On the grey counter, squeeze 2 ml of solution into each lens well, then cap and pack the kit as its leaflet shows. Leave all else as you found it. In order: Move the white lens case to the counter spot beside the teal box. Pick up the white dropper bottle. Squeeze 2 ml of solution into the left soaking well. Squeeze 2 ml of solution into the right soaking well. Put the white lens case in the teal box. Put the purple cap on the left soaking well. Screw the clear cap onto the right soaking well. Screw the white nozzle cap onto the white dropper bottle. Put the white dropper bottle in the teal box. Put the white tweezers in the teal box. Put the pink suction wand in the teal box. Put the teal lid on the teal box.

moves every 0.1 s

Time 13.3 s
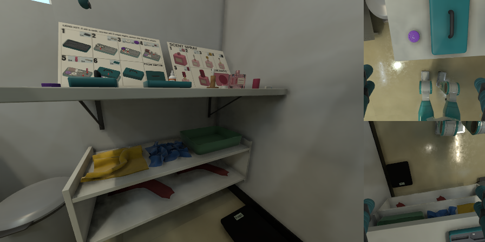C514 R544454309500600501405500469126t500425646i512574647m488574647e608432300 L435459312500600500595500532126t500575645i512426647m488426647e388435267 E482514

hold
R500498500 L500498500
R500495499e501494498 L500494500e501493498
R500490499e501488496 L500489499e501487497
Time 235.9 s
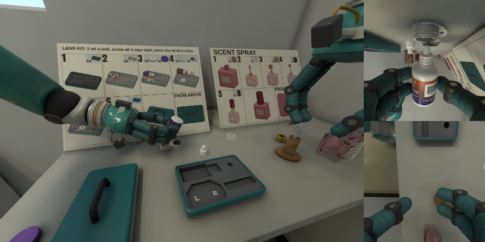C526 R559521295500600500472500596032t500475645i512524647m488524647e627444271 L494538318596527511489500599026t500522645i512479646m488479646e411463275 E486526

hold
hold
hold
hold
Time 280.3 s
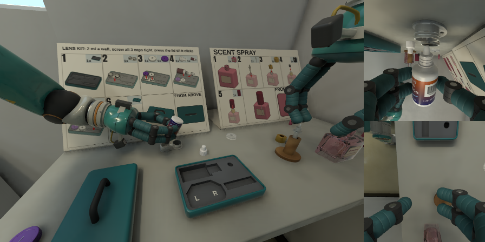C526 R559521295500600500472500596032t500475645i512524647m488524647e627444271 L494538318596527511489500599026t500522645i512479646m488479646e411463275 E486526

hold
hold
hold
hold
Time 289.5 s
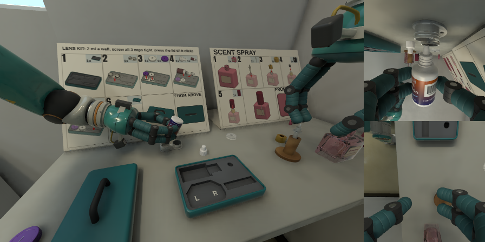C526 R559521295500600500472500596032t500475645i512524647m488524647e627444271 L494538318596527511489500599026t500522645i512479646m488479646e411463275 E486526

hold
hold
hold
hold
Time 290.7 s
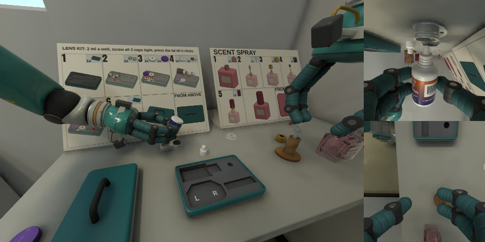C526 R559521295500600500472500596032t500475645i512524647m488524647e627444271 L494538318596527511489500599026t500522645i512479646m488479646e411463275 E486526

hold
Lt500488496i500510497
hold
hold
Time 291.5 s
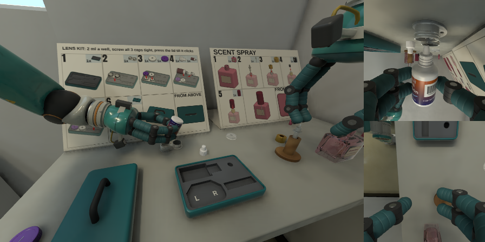C526 R559521295500600500472500596032t500475645i512524647m488524647e627444271 L494538318596527511489500599026t500522645i512479646m488479646e411463275 E486526

hold
hold
hold
hold
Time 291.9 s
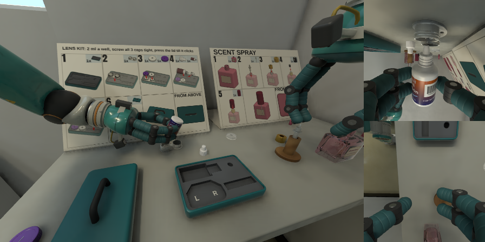C526 R559521295500600500472500596032t500475645i512524647m488524647e627444271 L494538318596527511489500599026t500522645i512479646m488479646e411463275 E486526

hold
hold
hold
hold
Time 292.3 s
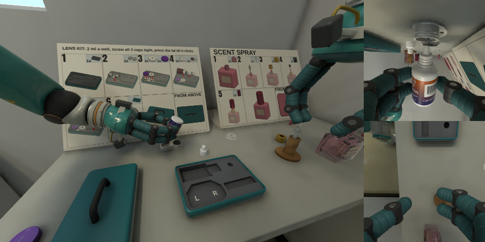C526 R559521295500600500472500596032t500475645i512524647m488524647e627444271 L494538318596527511489500599026t500522645i512479646m488479646e411463275 E486526

hold
hold
hold
hold
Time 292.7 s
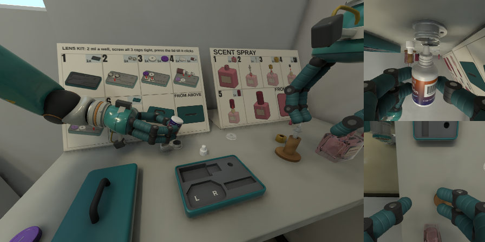C526 R559521295500600500472500596032t500475645i512524647m488524647e627444271 L494538318596527511489500599026t500522645i512479646m488479646e411463275 E486526

hold
hold
hold
hold
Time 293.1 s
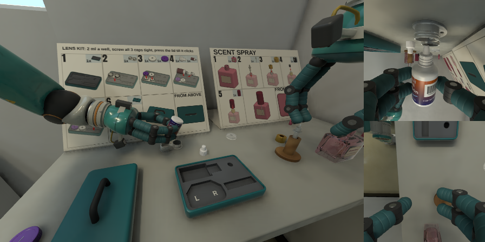C526 R559521295500600500472500596032t500475645i512524647m488524647e627444271 L494538318596527511489500599026t500522645i512479646m488479646e411463275 E486526

hold
hold
hold
hold
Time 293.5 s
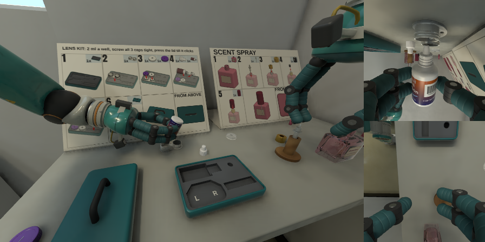C526 R559521295500600500472500596032t500475645i512524647m488524647e627444271 L494538318596527511489500599026t500522645i512479646m488479646e411463275 E486526

hold
hold
hold
hold
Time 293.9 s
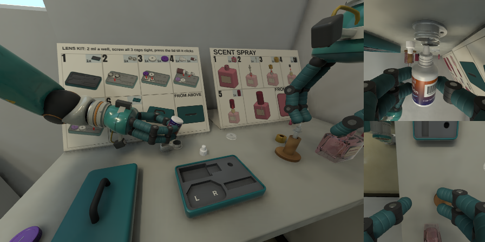C526 R559521295500600500472500596032t500475645i512524647m488524647e627444271 L494538318596527511489500599026t500522645i512479646m488479646e411463275 E486526

hold
hold
hold
hold
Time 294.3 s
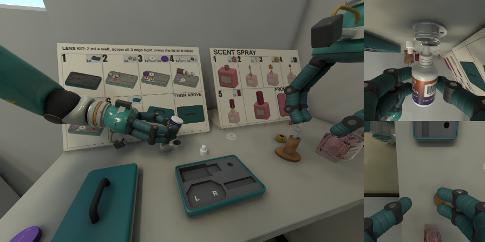C526 R559521295500600500472500596032t500475645i512524647m488524647e627444271 L494538318596527511489500599026t500522645i512479646m488479646e411463275 E486526

hold
hold
hold
hold
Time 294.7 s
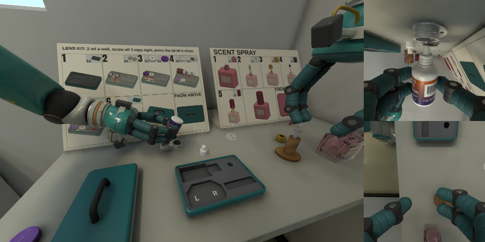C526 R559521295500600500472500596032t500475645i512524647m488524647e627444271 L494538318596527511489500599026t500522645i512479646m488479646e411463275 E486526

hold
hold
hold
hold
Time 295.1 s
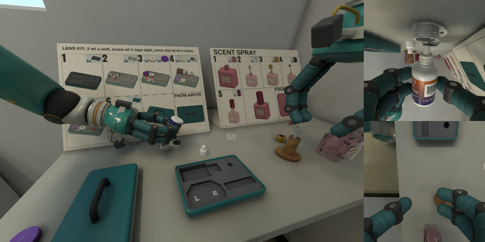C526 R559521295500600500472500596032t500475645i512524647m488524647e627444271 L494538318596527511489500599026t500522645i512479646m488479646e411463275 E486526

hold
hold
hold
hold
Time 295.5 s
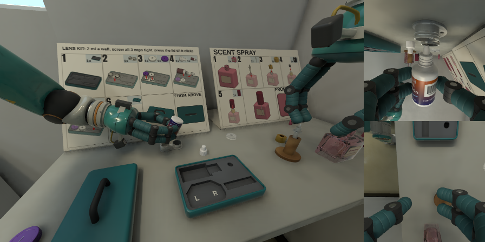C526 R559521295500600500472500596032t500475645i512524647m488524647e627444271 L494538318596527511489500599026t500522645i512479646m488479646e411463275 E486526

hold
hold
hold
hold
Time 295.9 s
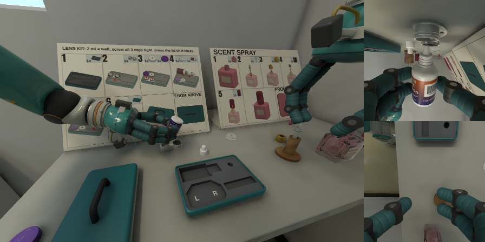C526 R559521295500600500472500596032t500475645i512524647m488524647e627444271 L494538318596527511489500599026t500522645i512479646m488479646e411463275 E486526

hold
hold
hold
hold
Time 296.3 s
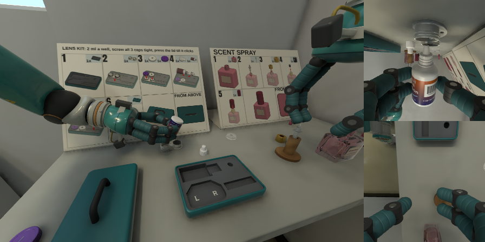C526 R559521295500600500472500596032t500475645i512524647m488524647e627444271 L494538318596527511489500599026t500522645i512479646m488479646e411463275 E486526

hold
hold
hold
hold
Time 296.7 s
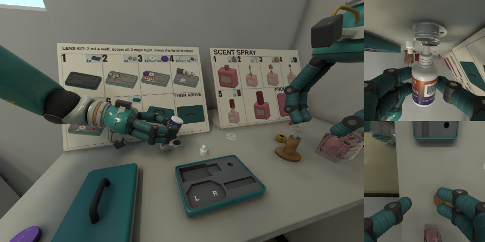C526 R559521295500600500472500596032t500475645i512524647m488524647e627444271 L494538318596527511489500599026t500522645i512479646m488479646e411463275 E486526

hold
hold
hold
hold
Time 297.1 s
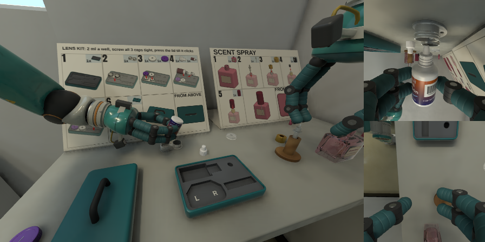C526 R559521295500600500472500596032t500475645i512524647m488524647e627444271 L494538318596527511489500599026t500522645i512479646m488479646e411463275 E486526

hold
hold
hold
hold
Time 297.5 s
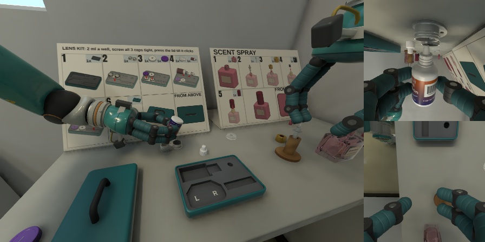C526 R559521295500600500472500596032t500475645i512524647m488524647e627444271 L494538318596527511489500599026t500522645i512479646m488479646e411463275 E486526

hold
hold
hold
hold
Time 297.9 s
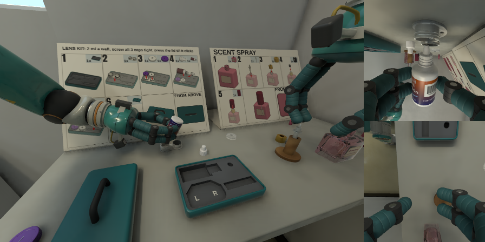C526 R559521295500600500472500596032t500475645i512524647m488524647e627444271 L494538318596527511489500599026t500522645i512479646m488479646e411463275 E486526

hold
hold
hold
hold
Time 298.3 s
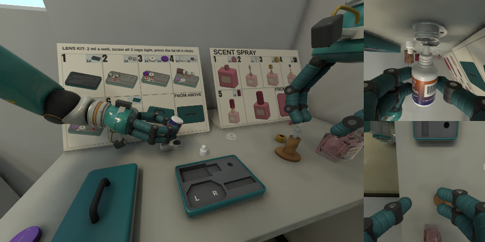C526 R559521295500600500472500596032t500475645i512524647m488524647e627444271 L494538318596527511489500599026t500522645i512479646m488479646e411463275 E486526

hold
hold
hold
hold
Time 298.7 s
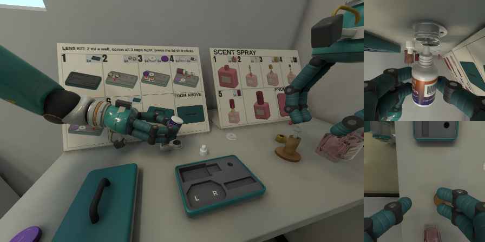C526 R559521295500600500472500596032t500475645i512524647m488524647e627444271 L494538318596527511489500599026t500522645i512479646m488479646e411463275 E486526

hold
hold
hold
hold
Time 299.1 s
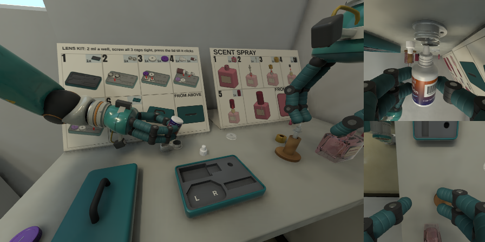C526 R559521295500600500472500596032t500475645i512524647m488524647e627444271 L494538318596527511489500599026t500522645i512479646m488479646e411463275 E486526

hold
hold
Li500511496m500509498
hold
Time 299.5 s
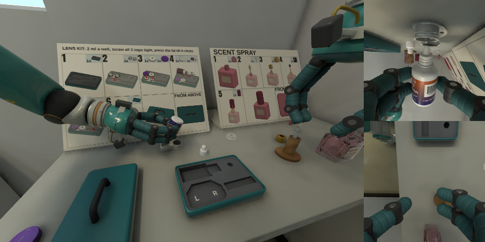C526 R559521295500600500472500596032t500475645i512524647m488524647e627444271 L494538318596527511489500599026t500522645i512479646m488479646e411463275 E486526

hold
hold
hold
hold
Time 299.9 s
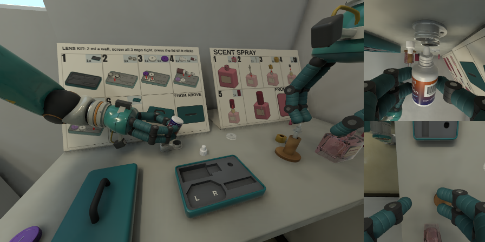C526 R559521295500600500472500596032t500475645i512524647m488524647e627444271 L494538318596527511489500599026t500522645i512479646m488479647e411463275 E486526

hold
hold
hold
hold
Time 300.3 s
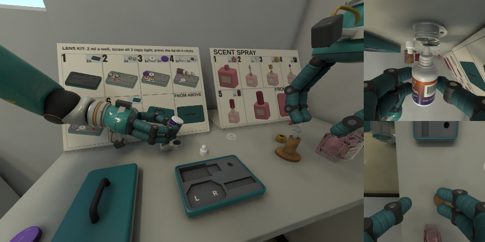C526 R559521295500600500472500596032t500475645i512524647m488524647e627444271 L494538318596527511489500599026t500522645i512479646m488479647e411463275 E486526

hold
hold
hold
hold
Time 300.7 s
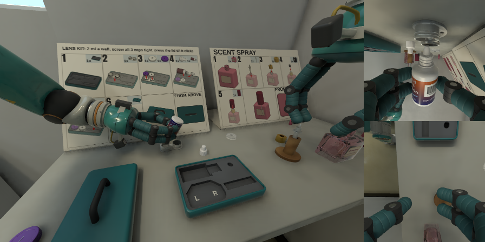C526 R559521295500600500472500596032t500475645i512524647m488524647e627444271 L494538318596527511489500599026t500522645i512479646m488479647e411463275 E486526

hold
hold
hold
hold
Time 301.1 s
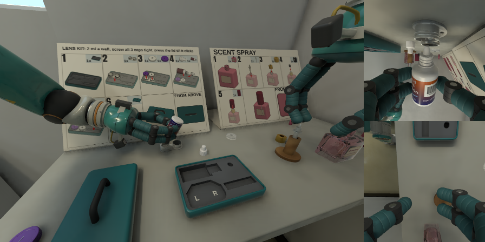C526 R559521295500600500472500596032t500475645i512524647m488524647e627444271 L494538318596527511489500599026t500522645i512479646m488479647e411463275 E486526

hold
hold
hold
hold
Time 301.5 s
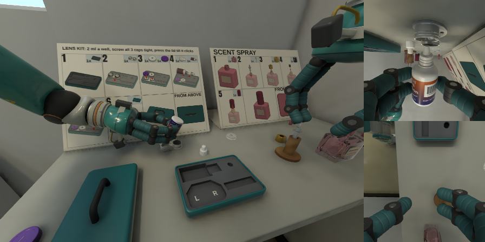C526 R559521295500600500472500596032t500475645i512524647m488524647e627444271 L494538318596527511489500599026t500522645i512479646m488479647e411463275 E486526

hold
hold
hold
hold
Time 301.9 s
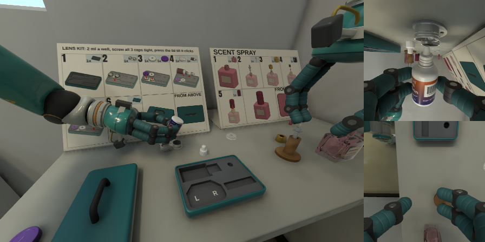C526 R559521295500600500472500596032t500475645i512524647m488524647e627444271 L494538318596527511489500599026t500522645i512479646m488479647e411463275 E486526

hold
hold
hold
hold
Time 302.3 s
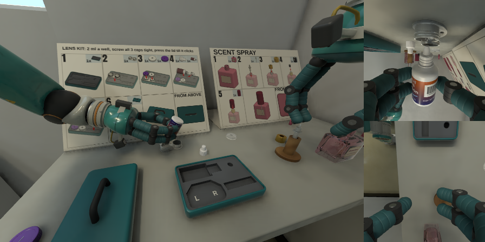C526 R559521295500600500472500596032t500475645i512524647m488524647e627444271 L494538318596527511489500599026t500522645i512479646m488479647e411463275 E486526

hold
hold
hold
hold
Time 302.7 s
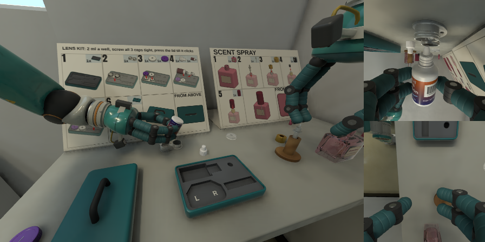C526 R559521295500600500472500596032t500475645i512524647m488524647e627444271 L494538318596527511489500599026t500522645i512479646m488479647e411463275 E486526

hold
hold
hold
hold
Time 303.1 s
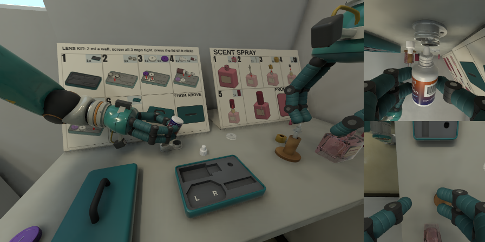C526 R559521295500600500472500596032t500475645i512524647m488524647e627444271 L494538318596527511489500599026t500522645i512479646m488479647e411463275 E486526

hold
hold
hold
hold
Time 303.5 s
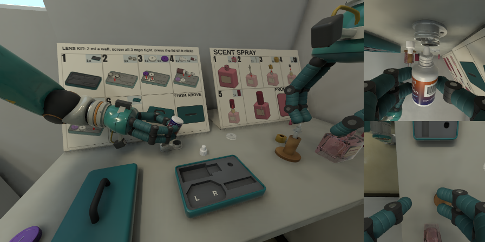C526 R559521295500600500472500596032t500475645i512524647m488524647e627444271 L494538318596527511489500599026t500522645i512479646m488479647e411463275 E486526

hold
hold
hold
hold
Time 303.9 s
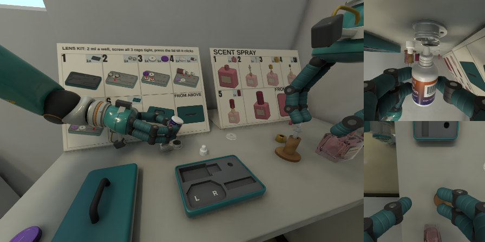C526 R559521295500600500472500596032t500475645i512524647m488524647e627444271 L494538318596527511489500599026t500522645i512479646m488479647e411463275 E486526

hold
hold
hold
Li500510497m500510497
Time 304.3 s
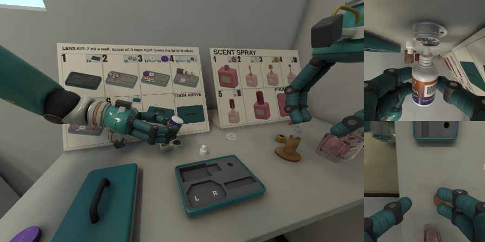C526 R559521295500600500472500596032t500475645i512524647m488524647e627444271 L494538318596527511489500599026t500522645i512479646m488479647e411463275 E486526

hold
hold
hold
hold
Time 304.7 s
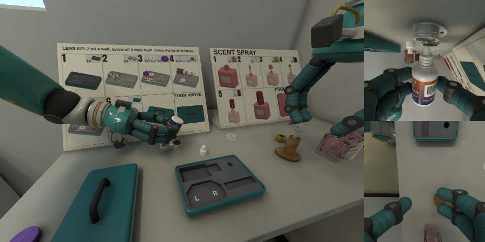C526 R559521295500600500472500596032t500475645i512524647m488524647e627444271 L494538318596527511489500599026t500522645i512479646m488479647e411463275 E486526

hold
hold
hold
hold
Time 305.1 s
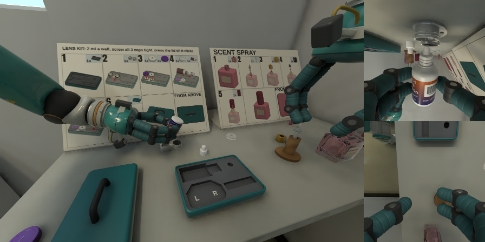C526 R559521295500600500472500596032t500475645i512524647m488524647e627444271 L494538318596527511489500599026t500522645i512479646m488479647e411463275 E486526

hold
hold
hold
hold
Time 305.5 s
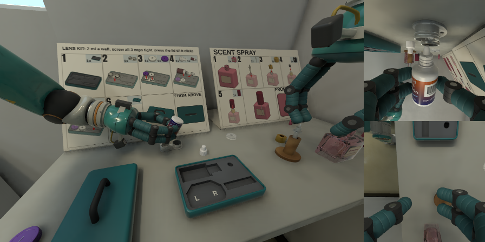C526 R559521295500600500472500596032t500475645i512524647m488524647e627444271 L494538318596527511489500599026t500522645i512479646m488479647e411463275 E486526

hold
hold
hold
hold
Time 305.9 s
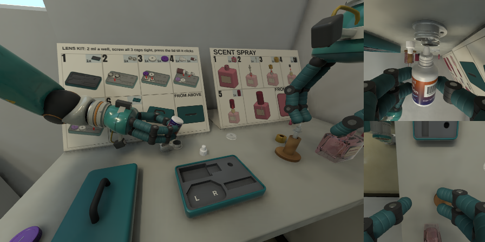C526 R559521295500600500472500596032t500475645i512524647m488524647e627444271 L494538318596527511489500599026t500522645i512479646m488479647e411463275 E486526

hold
hold
hold
hold
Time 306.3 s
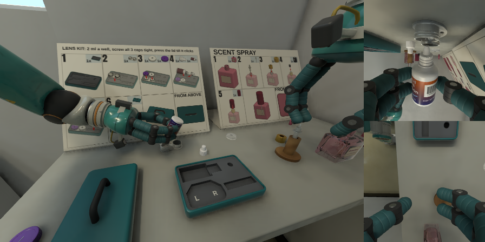C526 R559521295500600500472500596032t500475645i512524647m488524647e627444271 L494538318596527511489500599026t500522645i512479646m488479647e411463275 E486526

hold
hold
hold
hold
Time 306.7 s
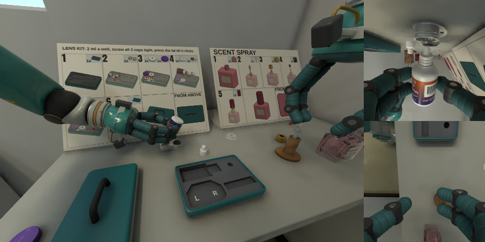C526 R559521295500600500472500596032t500475645i512524647m488524647e627444271 L494538318596527511489500599026t500522645i512479646m488479647e411463275 E486526

hold
hold
hold
hold
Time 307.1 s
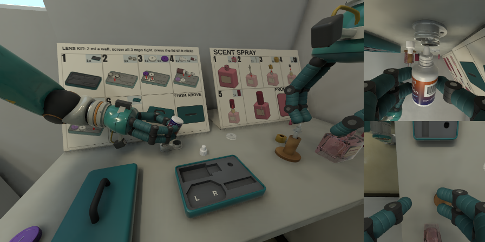C526 R559521295500600500472500596032t500475645i512524647m488524647e627444271 L494538318596527511489500599026t500522645i512479646m488479647e411463275 E486526

hold
hold
hold
hold
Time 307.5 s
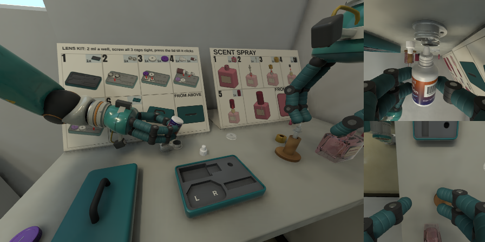C526 R559521295500600500472500596032t500475645i512524647m488524647e627444271 L494538318596527511489500599026t500522645i512479646m488479647e411463275 E486526

hold
hold
hold
hold
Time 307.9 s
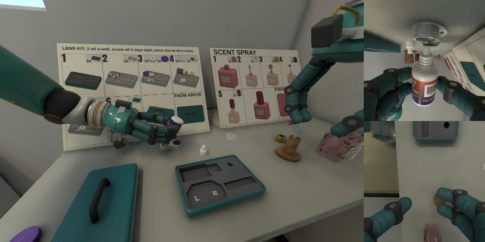C526 R559521295500600500472500596032t500475645i512524647m488524647e627444271 L494538318596527511489500599026t500522645i512479646m488479647e411463275 E486526

hold
hold
hold
hold
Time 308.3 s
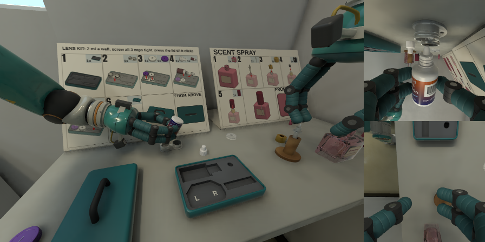C526 R559521295500600500472500596032t500475645i512524647m488524647e627444271 L494538318596527511489500599026t500522645i512479646m488479647e411463275 E486526

hold
hold
hold
hold
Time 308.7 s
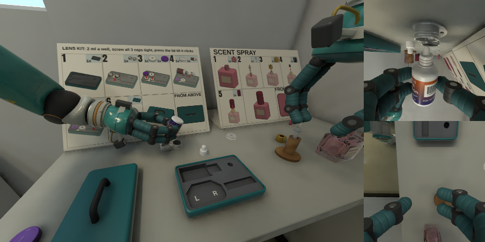C526 R559521295500600500472500596032t500475645i512524647m488524647e627444271 L494538318596527511489500599026t500522645i512479646m488479647e411463275 E486526

hold
Li500509497m500511496
hold
hold
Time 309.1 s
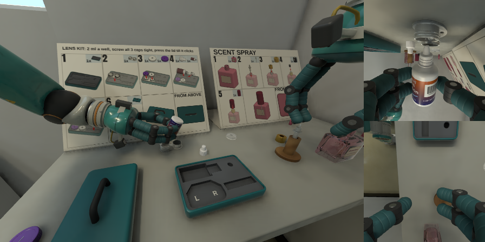C526 R559521295500600500472500596032t500475645i512524647m488524647e627444271 L494538318596527511489500599026t500522645i512479646m488479646e411463275 E486526

hold
hold
hold
hold
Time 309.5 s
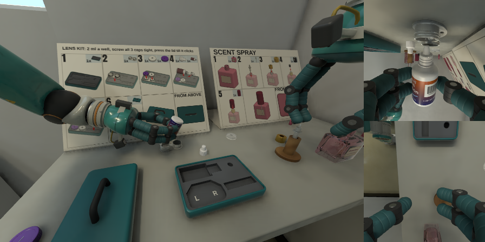C526 R559521295500600500472500596032t500475645i512524647m488524647e627444271 L494538318596527511489500599026t500522645i512479646m488479646e411463275 E486526

hold
hold
hold
hold
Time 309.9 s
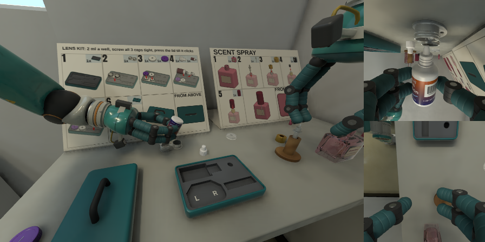C526 R559521295500600500472500596032t500475645i512524647m488524647e627444271 L494538318596527511489500599026t500522645i512479646m488479646e411463275 E486526

hold
hold
hold
hold
